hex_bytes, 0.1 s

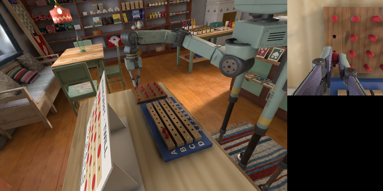R -83 362 712, 0 100 0, 96 0 27, 11. Base. Camera 472, -6 54 84, 99 11 0

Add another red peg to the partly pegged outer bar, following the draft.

6E08147FB800800800FFF800800800
